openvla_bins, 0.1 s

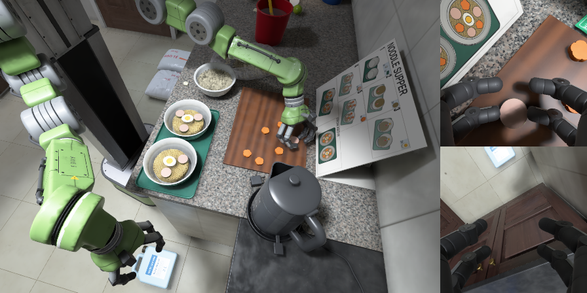R -185 254 514, 11 61 79, 68 -62 38, 59, tips 18 -38 147, 18 37 147, -18 37 147, -18 -37 147. L 278 -9 790, 23 87 44, -91 35 -22, 26, tips 18 23 130, 18 -19 130, -18 -22 130, -18 23 130. Base. Camera 1488, 1 -52 -86

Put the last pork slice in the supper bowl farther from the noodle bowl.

128 128 128 128 128 128 121 128 128 128 128 128 128 128 128 128 128 128 128 127 126 124 128 128 128 31 128 128 128 128 129 127 128 129 128 128 127 128 128 128 128
